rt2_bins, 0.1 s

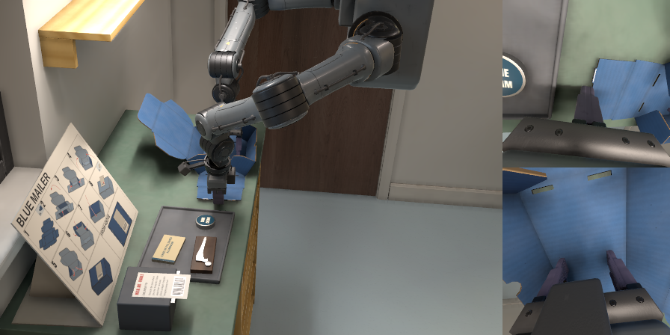R 429 -8 15, 0 0 -100, 100 5 0, 70. L 415 252 16, 1 -25 -97, 6 -97 25, 0. Base. Camera 223 1694 993, 6 -86 -51, -100 -9 3

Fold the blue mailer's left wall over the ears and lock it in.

0 128 128 128 128 128 128 65 128 126 132 105 126 128 255 128 128 128
